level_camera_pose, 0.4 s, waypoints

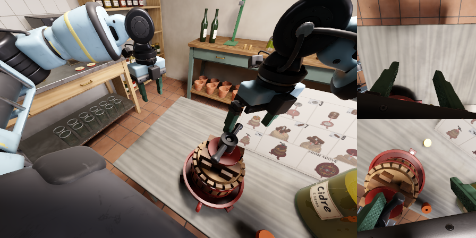R 183 235 210, 0 100 -1, 97 0 25, 110. L -99 255 387, 0 100 0, 70 0 71, 59. Base. Head 30 45. Camera 485, 0 71 71, 100 0 0
R546559302500600499597500525110 L475564347500600500570500571059 B500500500 E500500

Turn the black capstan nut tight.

R550559287500600500597500525110
